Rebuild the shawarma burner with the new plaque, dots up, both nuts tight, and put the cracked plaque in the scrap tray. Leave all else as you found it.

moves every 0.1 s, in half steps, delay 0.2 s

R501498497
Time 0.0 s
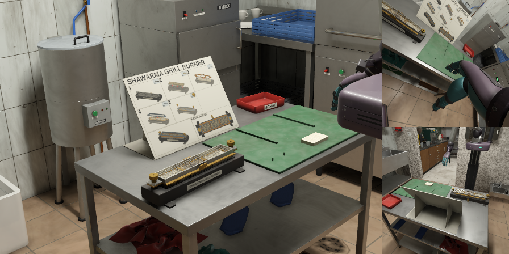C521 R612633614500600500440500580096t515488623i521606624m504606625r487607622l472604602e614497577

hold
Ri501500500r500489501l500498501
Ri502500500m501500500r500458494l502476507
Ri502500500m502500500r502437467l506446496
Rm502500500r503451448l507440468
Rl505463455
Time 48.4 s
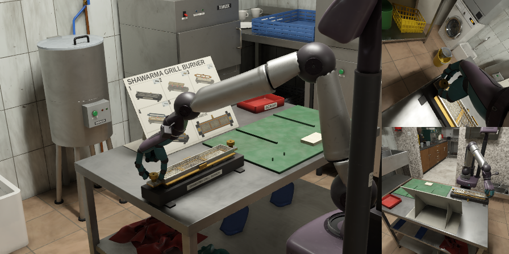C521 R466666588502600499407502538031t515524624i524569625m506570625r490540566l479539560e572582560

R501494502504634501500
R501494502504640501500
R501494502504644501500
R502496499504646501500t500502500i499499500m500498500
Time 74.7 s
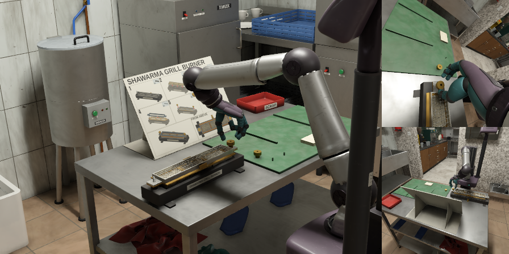C521 R525661645500600500597500524034t514523624i524571626m507571625r490540566l479540559e568590585

R502514499t501505500i500494500m500496500
R502512499
Rt500504500i500494500m500496500
R502504499t500503500i500494500m500496500
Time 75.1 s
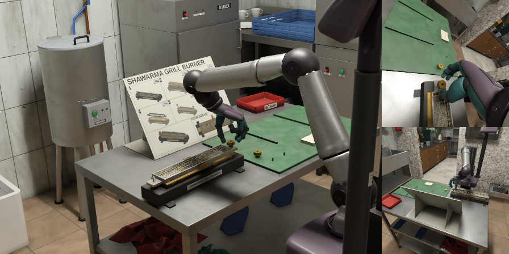C521 R525664644500600500597500524031t515524624i524569626m507570625r490540566l479540559e568590585

Rt500498500i500494500m500496500
Ri499499499m500496500
R502500499500472500500i499500499m500496500
R502500499501428502500m500495500
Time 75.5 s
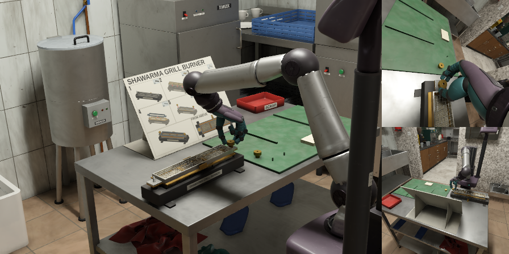C521 R525665644500600500597500524022t515527624i524563626m507565625r490540566l479540559e568590585

R502498499501384502500t500505499i500496499m500499499
R501498497501360502500t501510498i499493499m499497498r500500497l500500498
R501498497502348499500t501515496i499491498m499495497
R501498497502346499500t500513497r500500497l501500497
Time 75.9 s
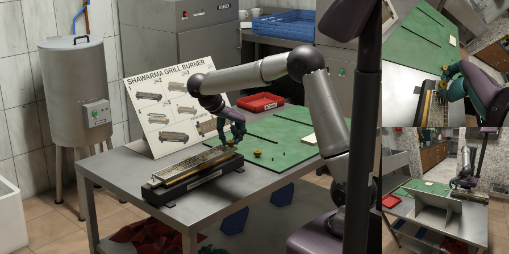C521 R525665645499600499587501549022t515526624i524562625m507562625r490540566l479540559e572587581

R503496497502352499500r500500497
R503496497503366501500r500500497l501501498
R503498497503380501500i498491497r500500497l500500498
R503498497503392501500r500500497l500500498e549492471
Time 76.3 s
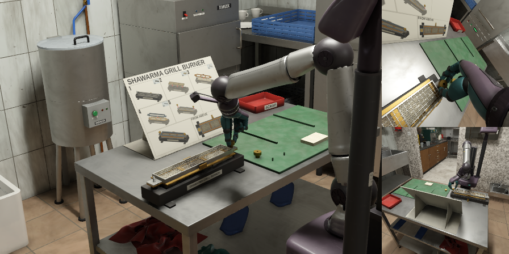C521 R525665645500600498525502597018t516528624i524561625m506562624r490540562l479540556e586580568

R504498499503402501500
R504498499501408502500m500494498r500501498l500501498
R504498501501410502500
R504498501501408502500e546508545
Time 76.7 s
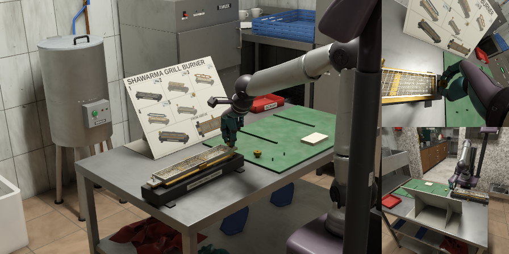C521 R525665644501600499464501593018t515529624i524562626m506563625r490540559l479540554e594578562

R504498501501404504500r499501498l500501499
R504498501499398504500
R504498501499382503500
R504496501497364503500r500502499l500500499e580568650
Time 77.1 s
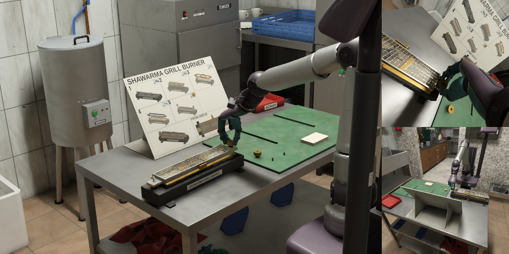C521 R525665644502600500425501566018t515529624i524562626m506563625r490541557l479541552e600579567

R504496501497352503500
R504496501497346503500
R504498501497344503500
R504498501497352503500
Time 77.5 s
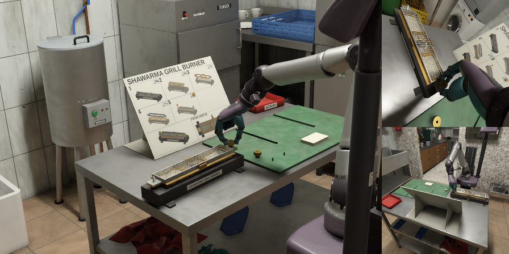C521 R525665644502600501400502505018t515529624i524562625m506562625r490543556l478542551e612587587

R504498501496386501500
R503498501498422501500t500508498i499493498m500496499
R503498501497452499500t500502500i500498500m500499500
R503498501497468499500t500499500i500501500m500501500
